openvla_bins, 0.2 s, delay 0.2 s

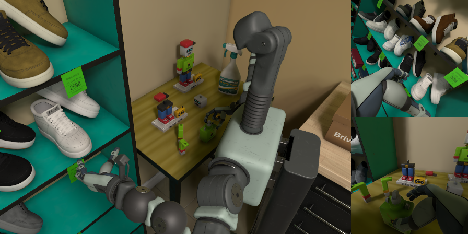R 175 32 1348, -53 85 0, -73 -46 50, 56, tips 13 5 105, 20 74 105, 6 74 105, -8 34 55. L -195 102 711, -16 -56 81, 94 -34 -5, 81, tips 13 10 103, 18 -89 104, 3 -89 105, -11 -90 102. Base. Camera 986, 1 -75 -66

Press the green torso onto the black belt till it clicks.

127 129 129 128 128 128 180 128 128 128 128 128 128 128 128 128 128 128 128 128 128 128 128 128 128 255 128 128 128 128 128 128 128 128 128 128 128 128 128 128 128
